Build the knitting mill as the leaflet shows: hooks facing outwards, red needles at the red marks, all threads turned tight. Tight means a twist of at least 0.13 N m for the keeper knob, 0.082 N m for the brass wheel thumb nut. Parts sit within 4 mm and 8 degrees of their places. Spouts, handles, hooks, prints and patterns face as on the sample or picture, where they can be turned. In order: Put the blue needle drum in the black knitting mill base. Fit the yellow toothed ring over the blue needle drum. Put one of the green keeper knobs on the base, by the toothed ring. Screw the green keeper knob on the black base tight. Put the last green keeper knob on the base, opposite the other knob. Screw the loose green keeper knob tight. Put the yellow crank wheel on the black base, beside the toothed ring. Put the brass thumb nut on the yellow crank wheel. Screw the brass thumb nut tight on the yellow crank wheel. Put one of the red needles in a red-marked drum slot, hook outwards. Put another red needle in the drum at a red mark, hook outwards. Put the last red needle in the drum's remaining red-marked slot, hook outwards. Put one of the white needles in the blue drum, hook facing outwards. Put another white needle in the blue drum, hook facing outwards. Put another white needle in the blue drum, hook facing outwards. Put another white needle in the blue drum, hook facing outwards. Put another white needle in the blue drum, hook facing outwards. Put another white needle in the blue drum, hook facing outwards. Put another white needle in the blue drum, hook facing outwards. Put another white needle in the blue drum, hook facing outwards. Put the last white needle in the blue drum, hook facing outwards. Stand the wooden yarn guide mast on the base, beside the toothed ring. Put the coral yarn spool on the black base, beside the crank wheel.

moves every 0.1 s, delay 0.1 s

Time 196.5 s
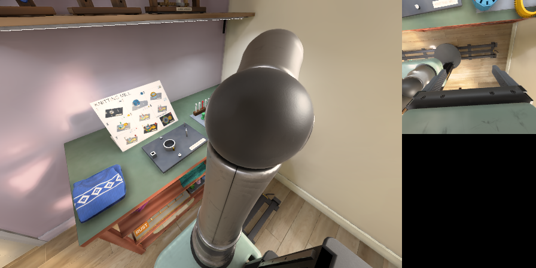C543 R549578362500600500575500566110e511520279 E459543

hold
E510502
E534506
E567512
E597517
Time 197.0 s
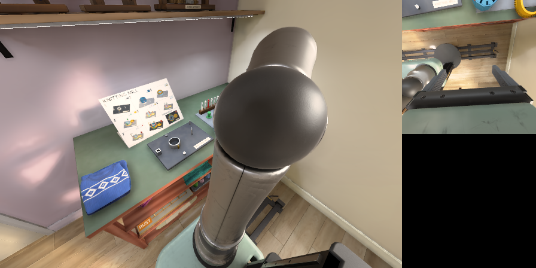C543 R559578357500600500580500560110e515519278 E464544

E615520
E615520
E596517
E563511
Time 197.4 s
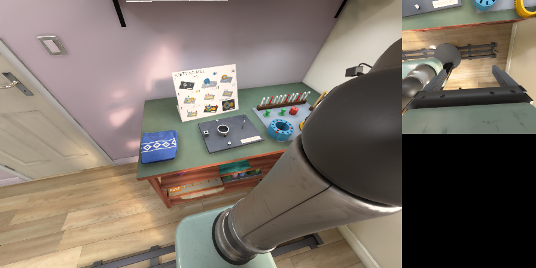C548 R610576317500600500599500516110e535518266 E491548

hold
hold
hold
hold
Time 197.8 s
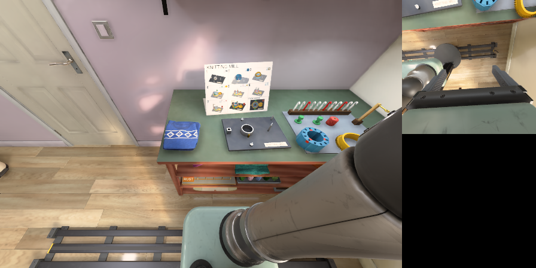C550 R623576298500600500600500500110e541517260 E500550

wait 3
B500497500
B500490500
B500481500
B500473500
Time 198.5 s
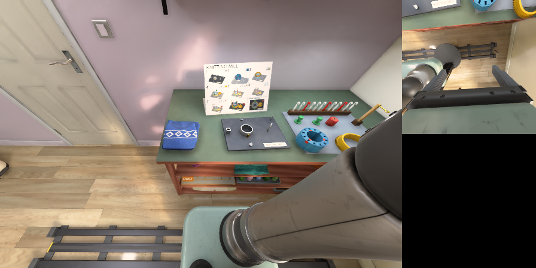C550 R623575298500600500600500500110e540517260 E500550

B500466499
B500459499
B500452500
B500446500
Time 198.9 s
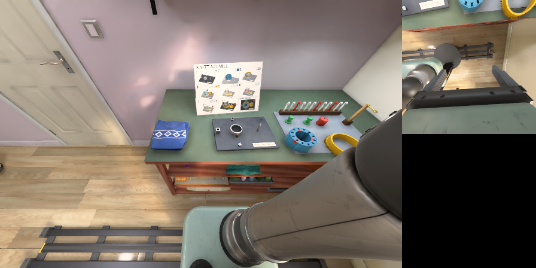C550 R623575298500600500600500500110e538517260 E500550

B500441499
B500437499
B500434499
B500432499
